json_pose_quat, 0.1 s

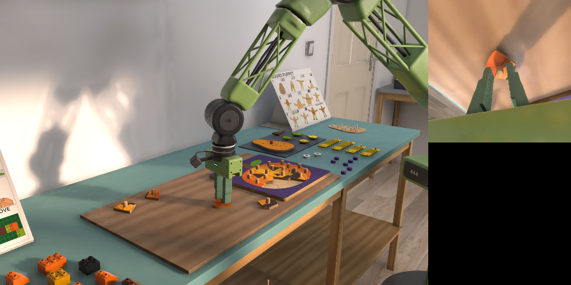R 888 10 21, 0 0 -100, 33 -94 0, 25. Base. Camera 1195 1026 497, -26 -93 -28, -96 27 0
{"arm": {"position": [0.888, 0.010, 0.021], "rotation": [0.000, -0.986, -0.169, -0.002], "gripper": 0.025}, "base": [0.000, 0.000, 0.000]}

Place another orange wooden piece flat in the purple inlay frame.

{"arm": {"position": [0.888, 0.010, 0.020], "gripper": 0.009}}
